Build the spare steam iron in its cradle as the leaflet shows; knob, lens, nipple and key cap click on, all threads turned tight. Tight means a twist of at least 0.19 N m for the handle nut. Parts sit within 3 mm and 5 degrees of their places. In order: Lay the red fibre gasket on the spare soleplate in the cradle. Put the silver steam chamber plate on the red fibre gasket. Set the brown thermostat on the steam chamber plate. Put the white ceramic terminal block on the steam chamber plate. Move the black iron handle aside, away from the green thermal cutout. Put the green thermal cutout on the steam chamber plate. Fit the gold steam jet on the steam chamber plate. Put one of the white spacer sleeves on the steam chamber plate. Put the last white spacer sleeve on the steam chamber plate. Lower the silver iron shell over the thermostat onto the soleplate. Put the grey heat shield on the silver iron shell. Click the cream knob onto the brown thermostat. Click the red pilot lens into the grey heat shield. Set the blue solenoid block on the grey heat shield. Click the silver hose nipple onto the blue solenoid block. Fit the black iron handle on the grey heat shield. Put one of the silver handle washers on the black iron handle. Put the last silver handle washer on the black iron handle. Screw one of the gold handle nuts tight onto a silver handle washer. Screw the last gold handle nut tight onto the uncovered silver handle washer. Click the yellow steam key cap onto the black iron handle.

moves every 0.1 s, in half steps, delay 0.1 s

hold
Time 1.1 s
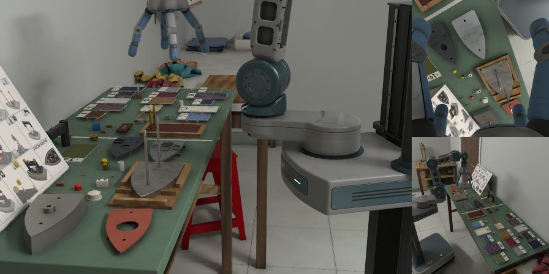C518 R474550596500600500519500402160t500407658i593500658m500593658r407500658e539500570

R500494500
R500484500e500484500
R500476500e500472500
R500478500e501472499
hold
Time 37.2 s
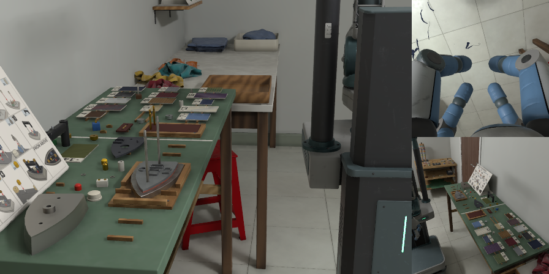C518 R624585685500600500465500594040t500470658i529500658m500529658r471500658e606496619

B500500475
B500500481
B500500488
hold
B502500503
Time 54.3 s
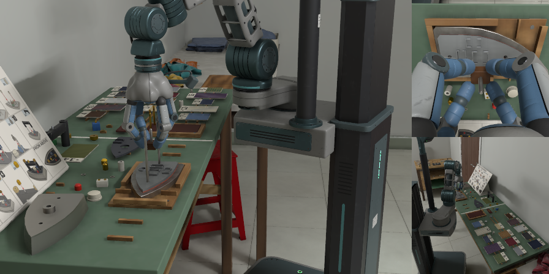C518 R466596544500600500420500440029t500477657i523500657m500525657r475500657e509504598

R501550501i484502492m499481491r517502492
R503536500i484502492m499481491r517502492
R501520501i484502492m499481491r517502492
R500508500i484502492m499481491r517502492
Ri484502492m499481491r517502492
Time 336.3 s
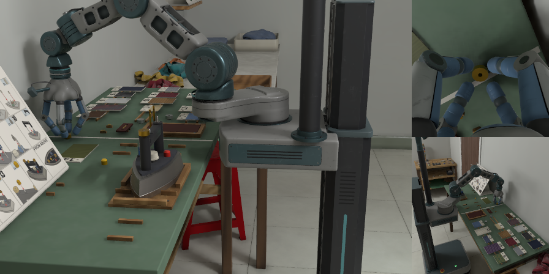C518 R392616637500600500494500600034t500474657i527500658m500527658r474500657e453520614

hold
hold
R501500501
hold
hold
hold
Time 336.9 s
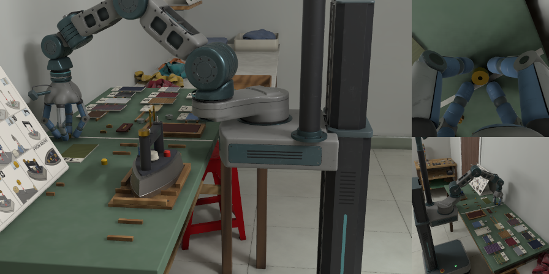C518 R392617637500600500494500600034t500474657i527500658m500527658r474500657e453520614

Rt500504500i495500500m500495500r505500500
hold
Rt500504500i495500500m500495500
Rt500504500i495500500m500495500r505500500
Rt500504500i495500500m500495500r505500500
Rt500504500i495500500m500495500r505500500
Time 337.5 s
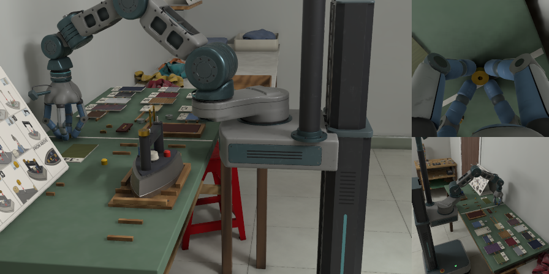C518 R392617637500600500494500600023t500479657i521500658m500521658r479500658e453520614

Rt500502499i496500498m500496498r504500498
Rt500506496i489500494m500489494r510500494
Rt500510494i483500490m500483490r517500490
Rt500511494i482500490m500482490r518500490
R500492500t500510495m500483491r517500491
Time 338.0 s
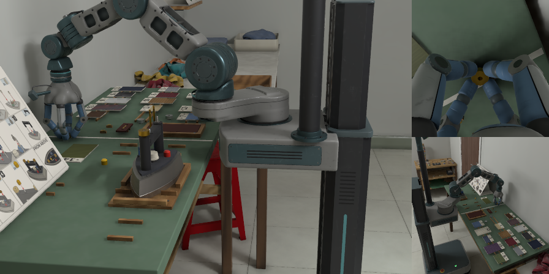C518 R392617637500600500494500600018t500481656i519500657m500518657r481500657e453520614

R500480500
R501466499500496500500t500509496
R503456497500490500500
R509452492500476500500
R515454484500454500500
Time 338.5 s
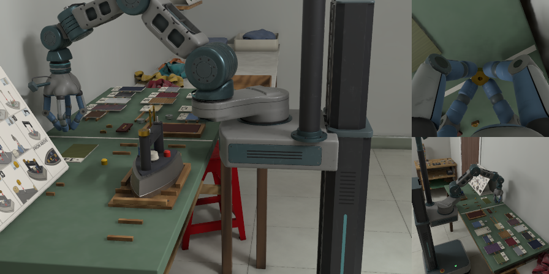C518 R392610636500600500489499599018t500481656i518500657m500518657r481500657e455518613

R520458477500434500500e525478480
R526464472499420499500e531478478
R531470469499410499500
R536474468500406500500
R534478466500406500500
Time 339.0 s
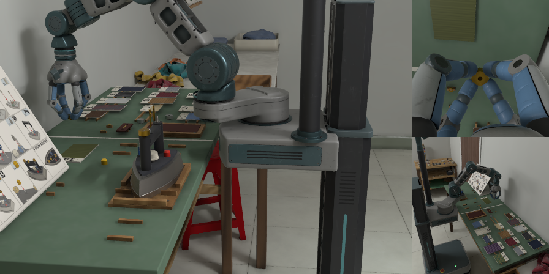C518 R400599629499600500422499563018t500481656i518500657m500518657r481500657e465509607

R535480464501406499500
R536482462500406497500
R539482462500406497500
R540482461500406500500
R542480460500406500500
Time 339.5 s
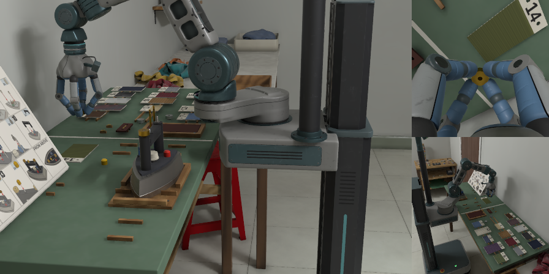C518 R409595620499600500401499490018t500481656i518500657m500518657r481500657e472504603

R545478457501406499500
R549478453500406497500e550484469
R554476449499406499500
R558472445500406500500
R561468442501406499500
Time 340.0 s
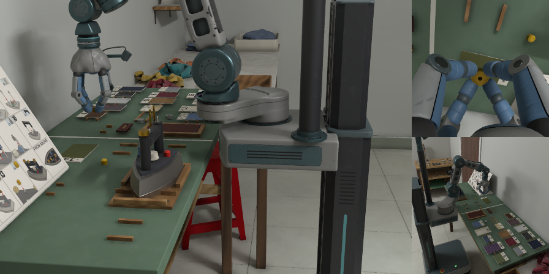C518 R422589607499600499444499417018t500481656i518500657m500518657r481500657e486498595

R566468438501406499500
R569468436500406500500
R570468434499406499500
R569470436500406497500e574500484
R566472436501406499500
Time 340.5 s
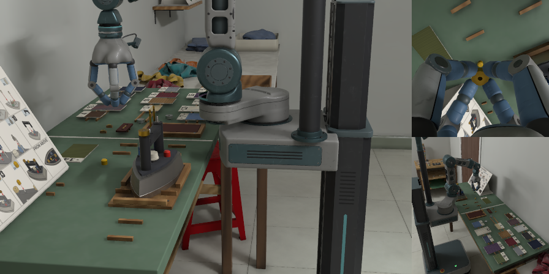C518 R440580590499600500528500404018t500481656i518500657m500518657r481500657e507496589

R561474437501406499500
R560478441500406497500
R555482442499406499500
R554482443499406499500e540508512
R553486445499408499500e533508513
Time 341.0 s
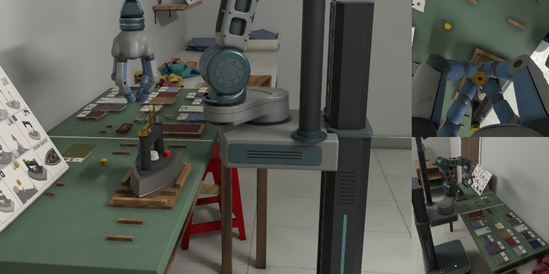C518 R457574572500600500595500468018t500481656i518500657m500518657r481500657e526498591

R548490446499412499500e525508518
R542496454500420500500e513506526
R535500464500434500500e500506535
R523508474499454499500e490504533
R511514488499476499500e488502522
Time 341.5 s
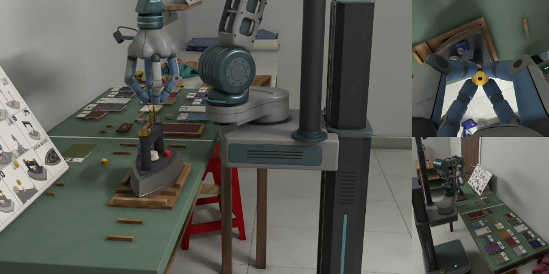C518 R467573561499600500595500530018t500481656i518500657m500518657r481500657e530499596

R504514496499490499500e491500511
hold
hold
hold
hold
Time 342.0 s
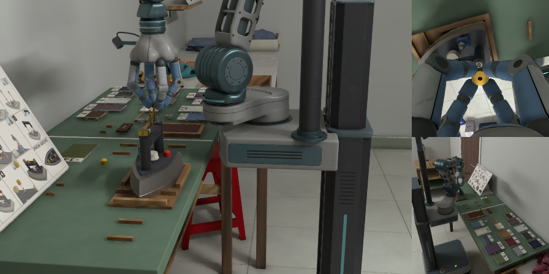C518 R468575560500600500593500537018t500481656i518500657m500518657r481500657e528500599

hold
R499504499
R497508497e491500505
R499510496e488500511
R499508499e491500511
R500508500e492500510
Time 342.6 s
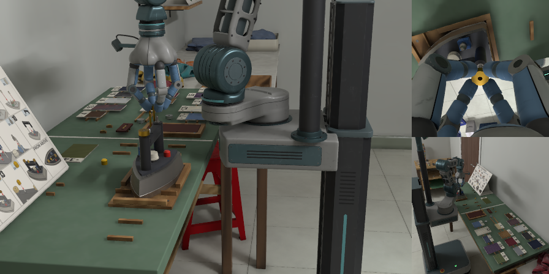C518 R468577560500600500593500537018t500481656i518500657m500518657r481500657e526500600

R500508500e492500510
R500508500e492500510
R501506501e492500510
R501506501
R503506500
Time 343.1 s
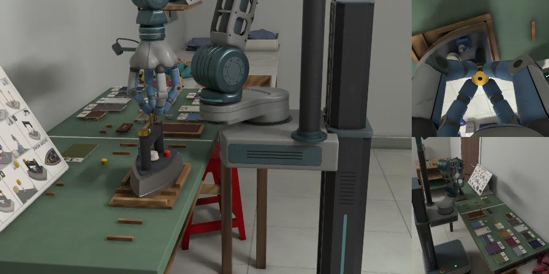C518 R468579560500600500593500537018t500481656i518500657m500518657r481500657e524500603

hold
R501504499
R501506499
R500508500
R500510500
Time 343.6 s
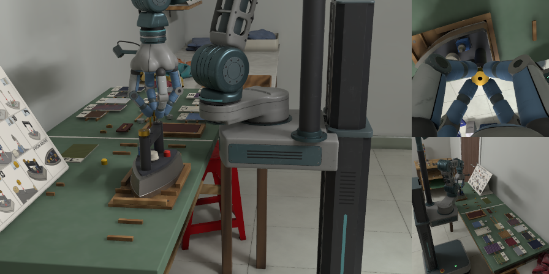C518 R468581560500600500593500537018t500481656i518500657m500518657r481500657e524499603

R500510500
R500506500
hold
hold
R501500499501528501500i483499491r517499492
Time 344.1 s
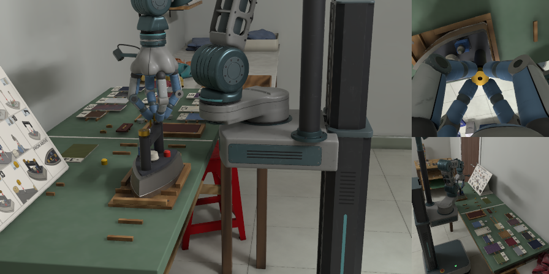C518 R468582560500600500593500537018t500481656i518500657m500518657r481500657e523499603

R501500499501560501500i483499491r517499492
R501500499500588500500i483499491r517499492
R501500499500604500500t500509496i482499490r516499491e522498467
R501500499500612500500i482499490r516499491
R501500499500614500500i482499491r517499491
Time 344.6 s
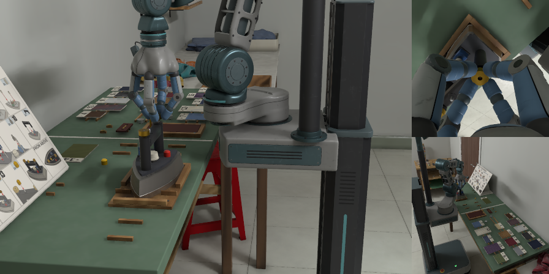C518 R468582560500600500595500470018t500481656i519500657m500518657r482500657e527499598

R501500499500614500500i482499490r516499491
R501500499500614500500i483499490r516499491
R501500499500612500500i483498490r516498491e514494468
R501500499500612500500i483498491r517498491
R501500499500612500500i483498491r517498491
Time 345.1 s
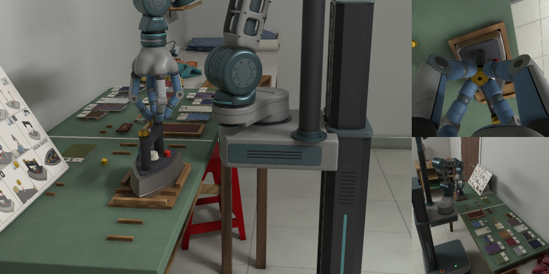C518 R468582560500600500521500402018t500481656i518500656m500518657r481500657e531498590

R501500499500612500500i483498491r517498491
R500500497500612500500i483498491r517498491
R500500497500612500500i483498491r517498491
R501500499499612499500i483498491r517498491
R501500499499614499500i483498491r517498491
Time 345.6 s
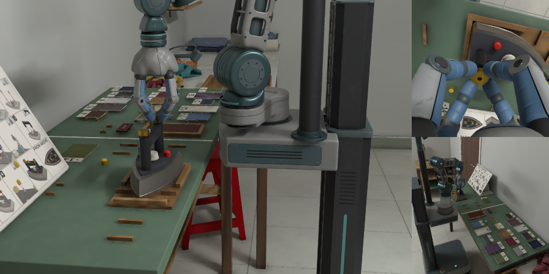C518 R468582559500600500427500432018t500481656i518500656m500518657r481500657e533497585

R500500497500614500500i483498491m499483491r517498491
R500500497500612500500i483498491m499483491r517498491e505496479
R500500497500612500500i483498491m499483491r517498491
R501500499500612500500i483498491m499483491r517498491
R500500500499612501500i484498492m499483491r517498491
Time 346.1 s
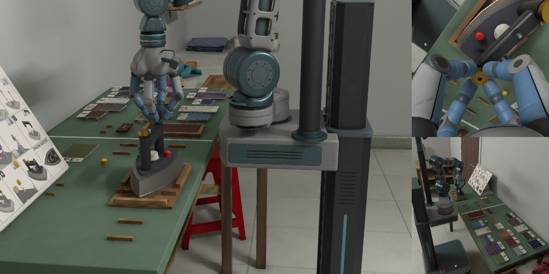C518 R468583560500600500405500530018t500481656i518500656m500518657r481500657e534496580

R500500500499612501500i483498491m499483491r517498491
R499500499500612500500i483498491m499483491r517498491
R499500499500612500500i483498491m499483491r517498491
R500500500500614500500i483498491m499483491r517498491
R500500500500614500500i483498491m499483491r517498491
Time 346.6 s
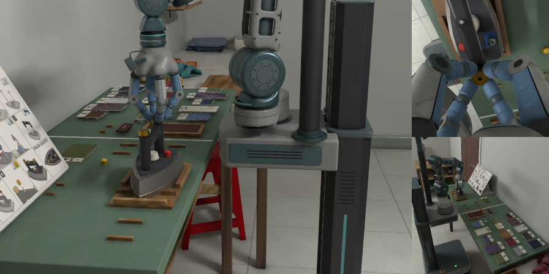C518 R468583560500600500477500597018t500481656i518500657m500518657r481500657e534496578

R500500500500612500500i483498491m499483491r517498491
R500500500499606501500i483498491m499483491r517498491
R500500500499578501500i483498491m499483491r517498491
R500500500500546500500i483498491m499483491r517498491
R499500499500520500500i483498491m499483491r517498491
